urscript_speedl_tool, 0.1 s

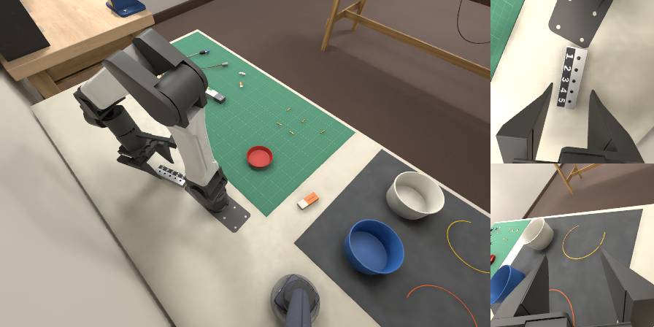R 575 513 38, 8 37 93, 91 35 -22, 75. L -226 586 372, 21 97 -10, -44 0 -90, 54. Camera 1453, 0 83 55, 100 0 0

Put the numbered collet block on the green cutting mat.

speedl(in_tool([0.000, 0.000, 0.000, 0.00, 0.00, 0.00]), a=5) # right
rq_move(0) # right
speedl(in_tool([-0.010, -0.011, 0.040, -0.03, 0.02, -0.05]), a=5) # left
rq_move(70) # left
